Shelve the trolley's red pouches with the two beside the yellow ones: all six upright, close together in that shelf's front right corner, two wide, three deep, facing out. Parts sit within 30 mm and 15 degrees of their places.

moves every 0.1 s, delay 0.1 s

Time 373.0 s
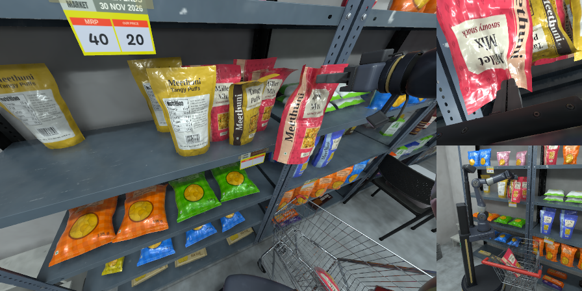C538 R568525356457524587411501455001e541531241 E513538

hold
hold
hold
hold
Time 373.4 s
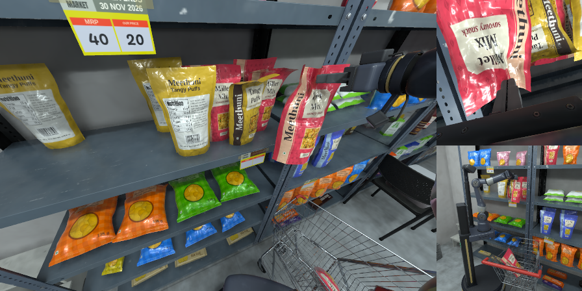C538 R568525356457524587411501455001e541531241 E513538

hold
hold
hold
hold
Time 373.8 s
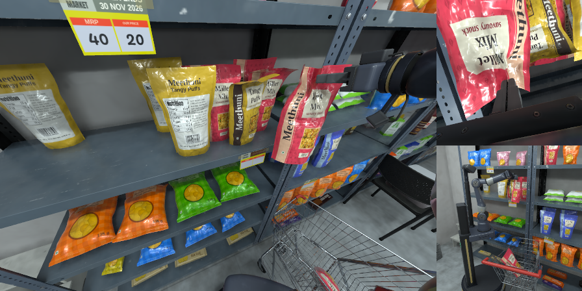C538 R568525356457524587411501455001e541531241 E513538

hold
hold
hold
hold
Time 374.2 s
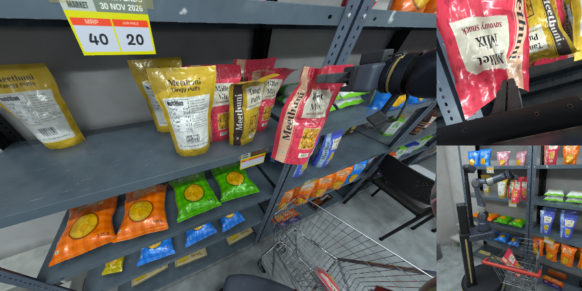C538 R568525356457524587411501455001e541531241 E513538

hold
hold
hold
hold
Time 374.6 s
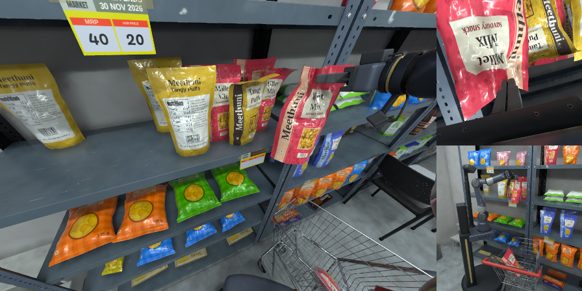C538 R568525356457524587411501455001e541531241 E513538

hold
hold
hold
R500497500
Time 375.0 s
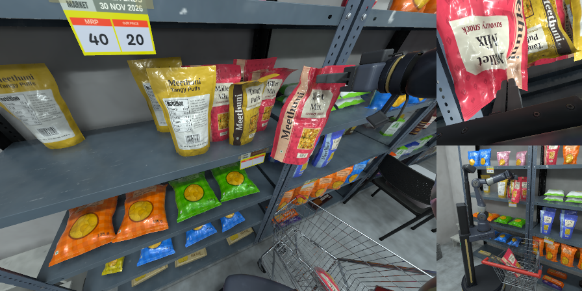C538 R568525356457524587411501455001e541531241 E513538

R500495501
R499492503
R498489505
R496489509
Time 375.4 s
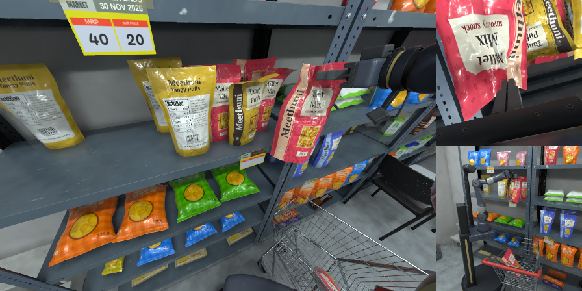C538 R567522357457525587411501455001e542531242 E513538

R495490513
R494492518
R493494520
R492496522
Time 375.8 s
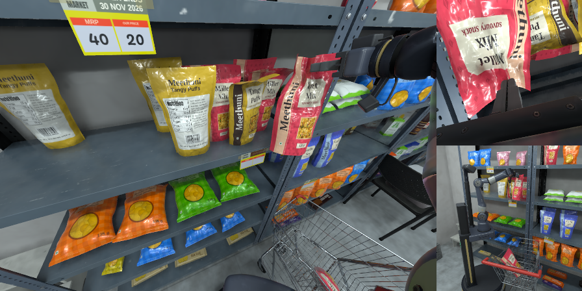C538 R565519364457525587411500455001e545531245 E513538

R491497523
R492500523
R493502522
R494502519
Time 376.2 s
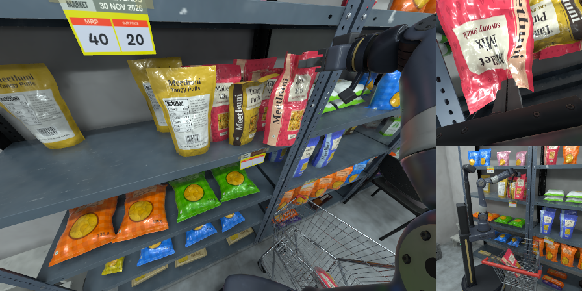C538 R560519374456525587411500455001e548531251 E513538

R494502517
R495502515
R496502512
R497502510
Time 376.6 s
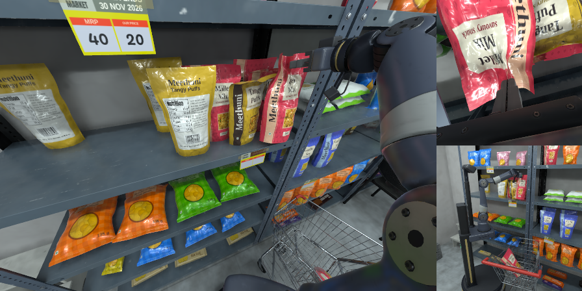C538 R558521382457525587411501455001e550531256 E513538

R497502508
R497501507
R497500506
R497501505
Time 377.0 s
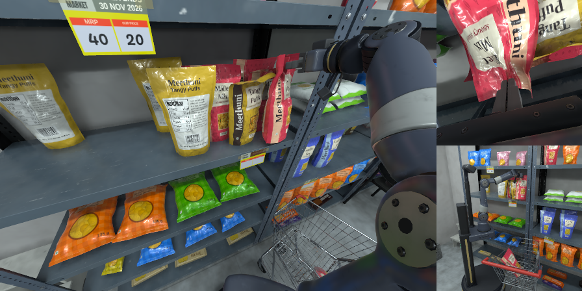C538 R556522385457525587411501455001e551531259 E513538

R498501505
R498501505
R499501504
R499501503
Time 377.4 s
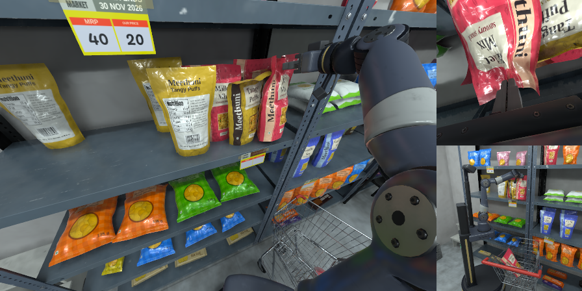C538 R555523388456525587411500455001e552531261 E513538

R499502503
R499503502
R499505501
R500507500
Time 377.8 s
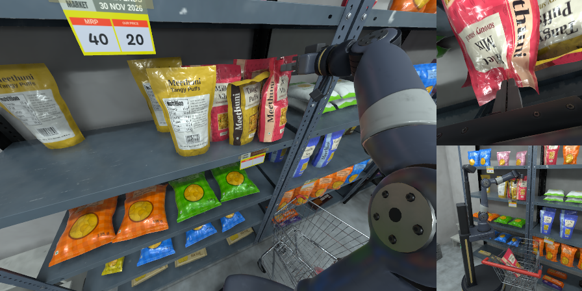C538 R554525390457525587411500455001e552532261 E513538

R500507499
R501507499
R500506499
hold
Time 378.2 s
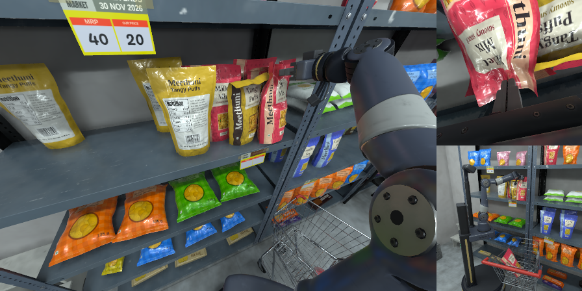C538 R554528390457524587411500455001e552532261 E513538

R500500499
hold
hold
hold
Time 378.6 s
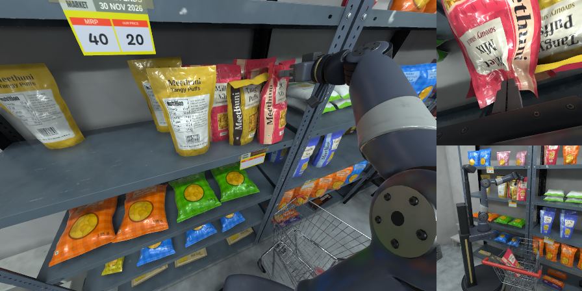C538 R554529390457524587411501455001e552531261 E513538

hold
hold
hold
hold
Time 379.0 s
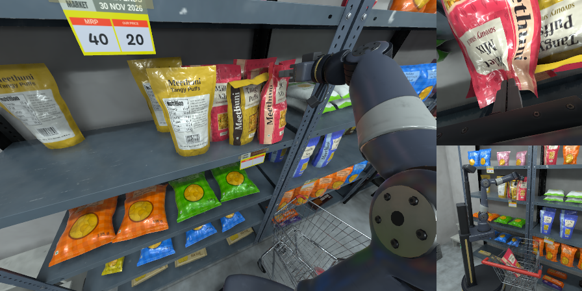C538 R554529390457524587411501455001e552531261 E513538

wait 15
R501503497
R502506496
R502504497
R501502499500500500540
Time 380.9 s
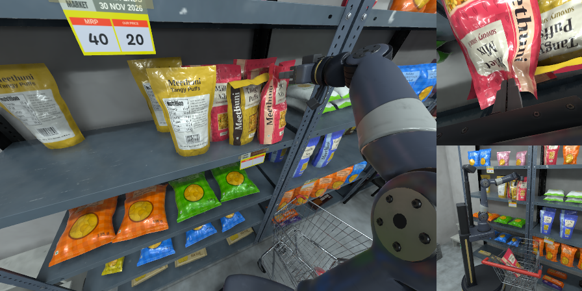C538 R555531389457524587411501455001e551531260 E513538

R500501499500500500540
R501500498500500500540
R501499498500500500537
R501500498
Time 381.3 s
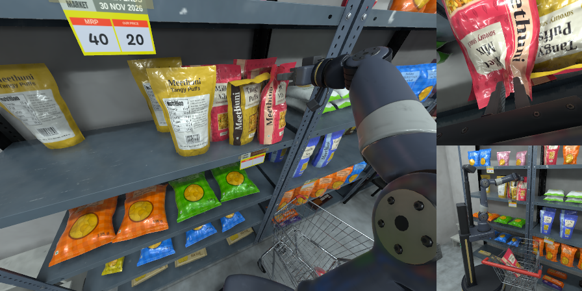C538 R555531389457524587411501455022e551531259 E513538

R501500498
R502500497
R503500494
R504501491
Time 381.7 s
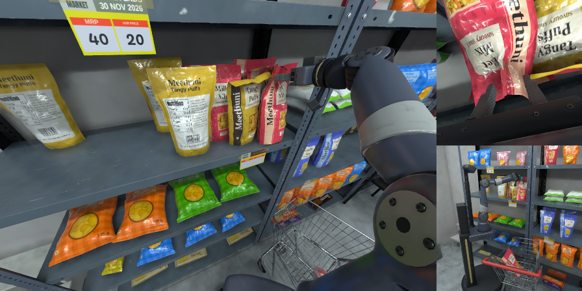C538 R555531388457524587411501455050e551531259 E513538

R507502485
R510502479
R511503476
R509503478
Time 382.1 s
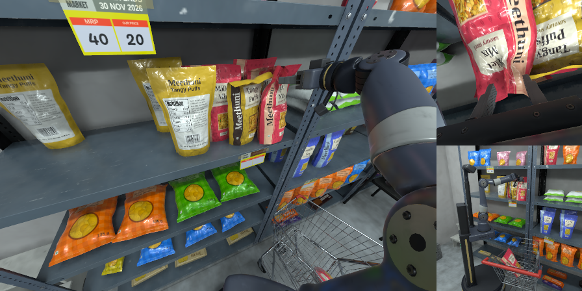C538 R559532381457524587411501455050e549531253 E513538

R506502487
hold
hold
hold
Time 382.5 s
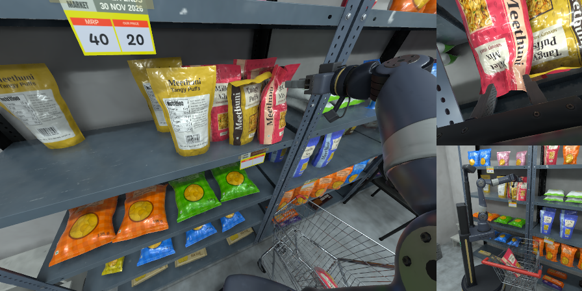C538 R561533376457524587411501455050e548531251 E513538

hold
hold
hold
hold
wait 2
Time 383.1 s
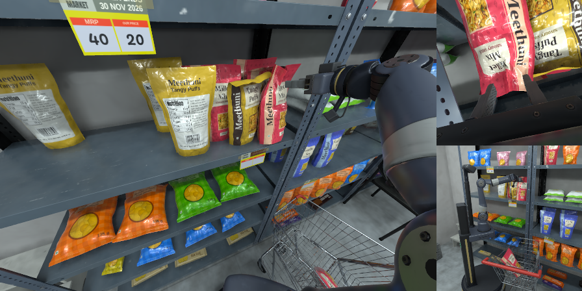C538 R561533377457524587411501455050e548531251 E513538

hold
hold
hold
hold
hold
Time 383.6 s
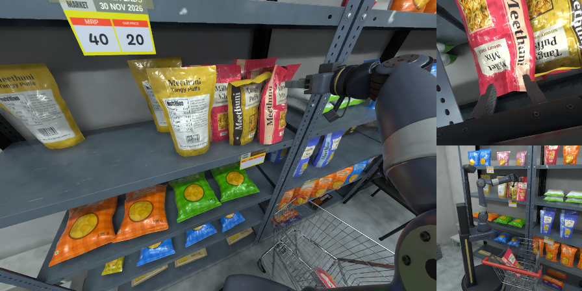C538 R561533377457524587411501455050e548531251 E513538

R501513488499500500460
R501527477498500500460
R500535473498500500460
R499543476497499499467
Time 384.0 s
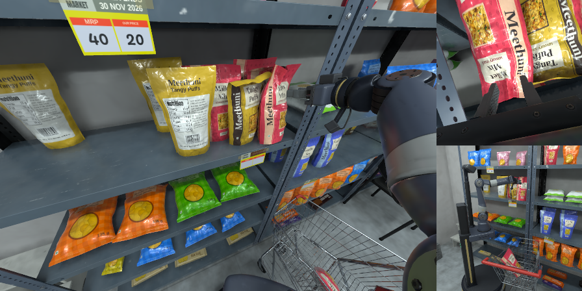C538 R561541370457526586411500455036e546531247 E513538

R496550483497499499500
R493553491497500499500
R491555495497500498500
R491555497497500498500
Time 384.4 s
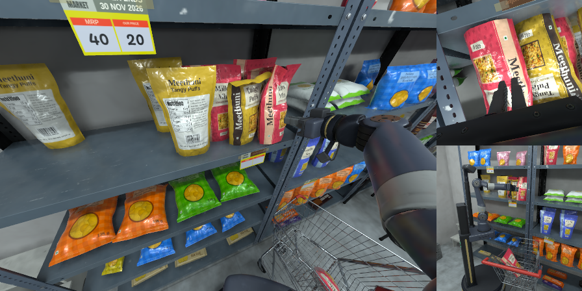C538 R559563364457530585411500455010e543531242 E513538

R491552498497500499500
R489548501497500499500
R486533509
R484517516
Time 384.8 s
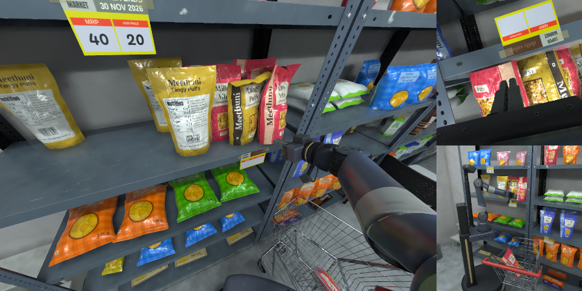C538 R554585364458534584411500455005e545531244 E513538

R485506517
R487502516
R491501511
R495500507
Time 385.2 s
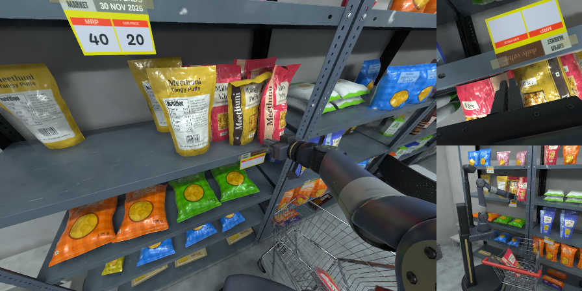C538 R547588372458534584411500455005e548531250 E513538

R495499505
R495499505
R496500505
R496500505
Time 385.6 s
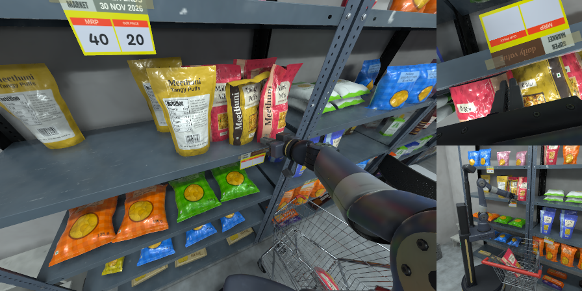C538 R545588374458534584411500455005e548531251 E513538

R495500505
R495499505
R496499505
R496499504
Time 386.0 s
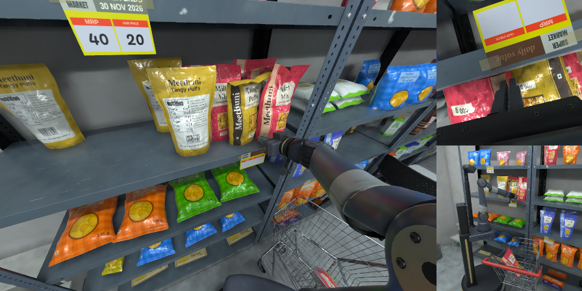C538 R543588376458534584411500455005e548531253 E513538

hold
R500500499
R505499491
R510497483
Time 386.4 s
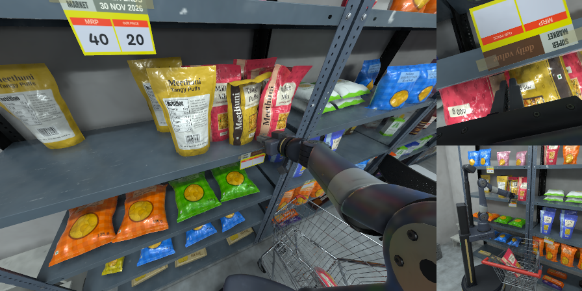C538 R543588376458534584411500455005e548531253 E513538

R512495480
R510497481
R506498489
hold
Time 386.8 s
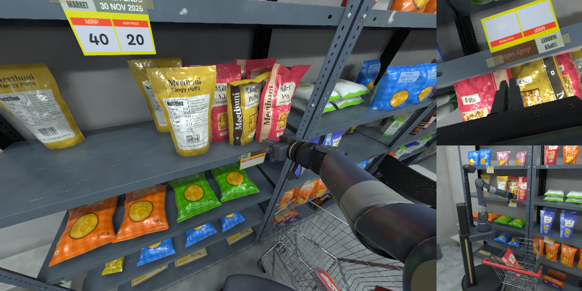C538 R547586368458534584411500455005e546531246 E513538

R501500500
hold
hold
hold
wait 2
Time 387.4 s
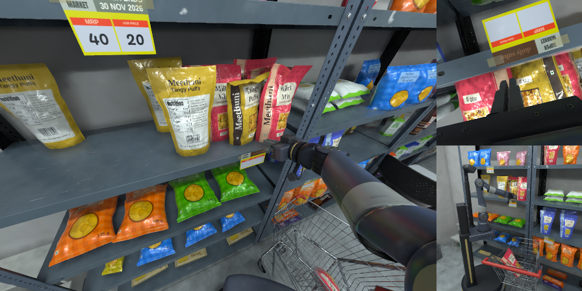C538 R548586368458534584411500455005e546531246 E513538

hold
hold
hold
hold
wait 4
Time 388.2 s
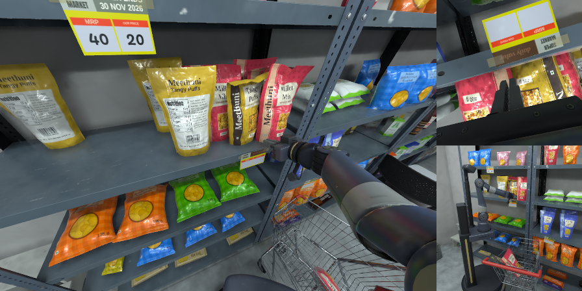C538 R548586368458534584411500455005e546531246 E513538

hold
hold
hold
hold
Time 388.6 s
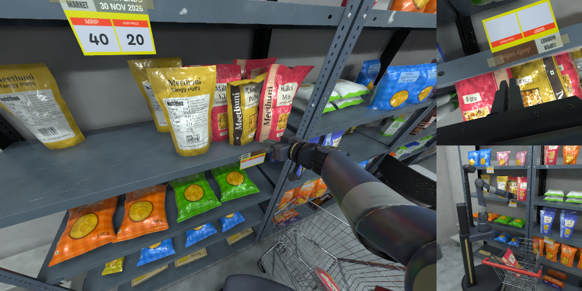C538 R548586368458534584411500455005e546531246 E513538

hold
hold
hold
hold
hold
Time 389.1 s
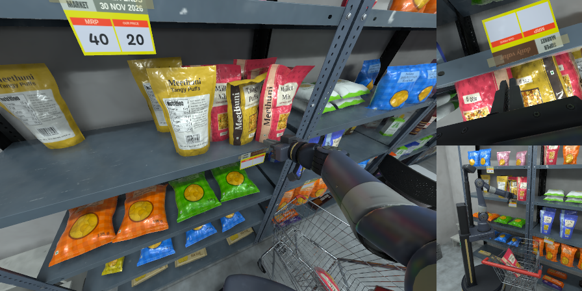C538 R548586368458534584411500455005e546531246 E513538

hold
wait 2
R485500495500497500500
R470501491500494500500
R463501488500492500500
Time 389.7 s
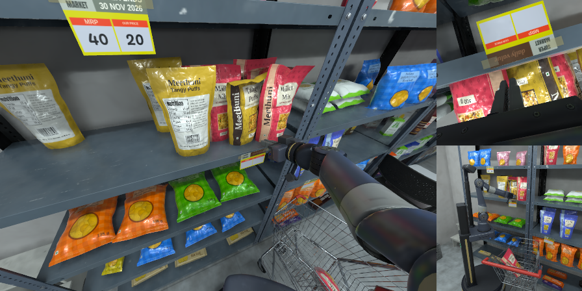C538 R543586367455534582412500452005e546531245 E513538

R463501489500492500500
R466502496500494500500
R471502505500496500500
R477502512
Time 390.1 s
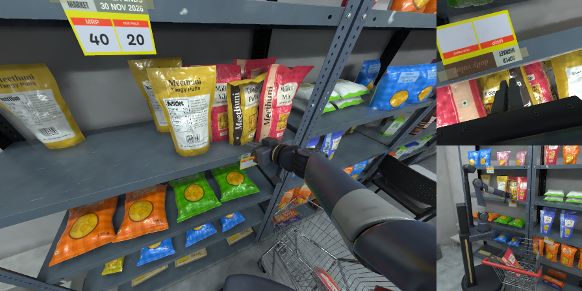C538 R526587364447534578417500444005e547531243 E513538

R483501515500499500500
R490500512
R495500508
R497500506
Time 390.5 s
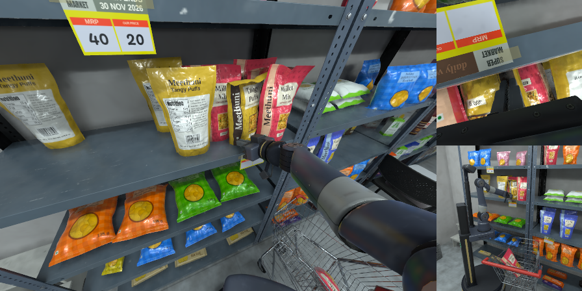C538 R521588369446535577418500443005e547531247 E513538

R497500506
R496500506
R496499506
R496499506
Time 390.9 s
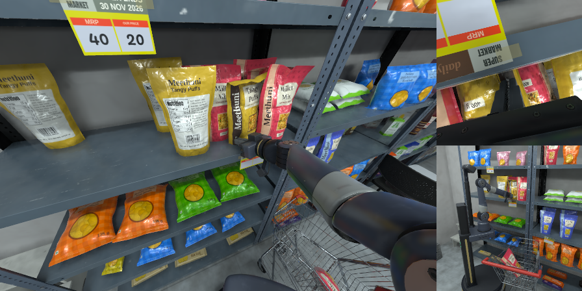C538 R519588372446535577418500443005e547531250 E513538

R497500506
hold
R500499499
R503498489
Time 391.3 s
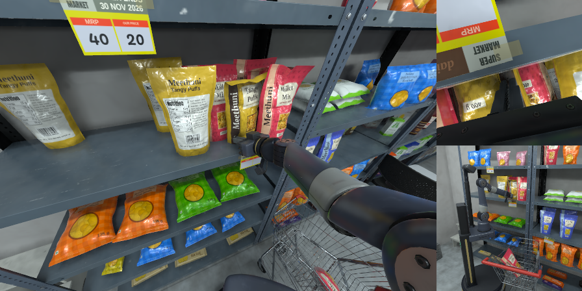C538 R518588373446535577418500443005e547531252 E513538

R505498478
R504498474500499500500
R499499475499497500500
R485500478498493499500
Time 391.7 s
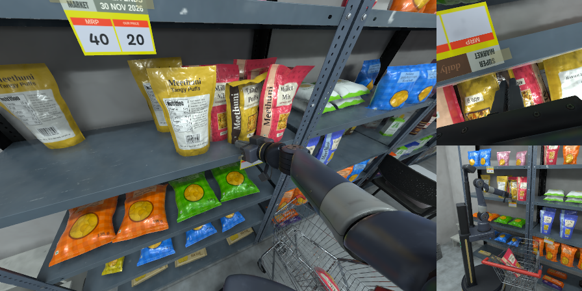C538 R519587364446535576419500442005e547531244 E513538

R471499482498489498500
R464499483498487498500
R464500484498487498500
R466500488498489498500
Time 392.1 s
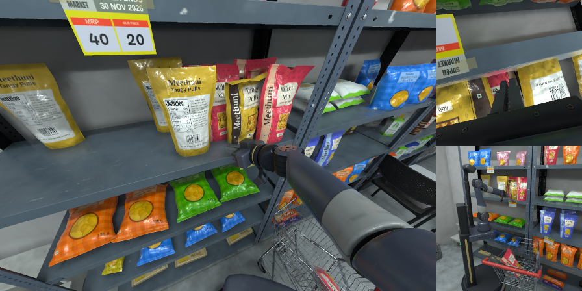C538 R507587356435538566429500430005e548531240 E513538

R468500494498491499500
R473501503
R479501510500498500500
R484501511500499500500
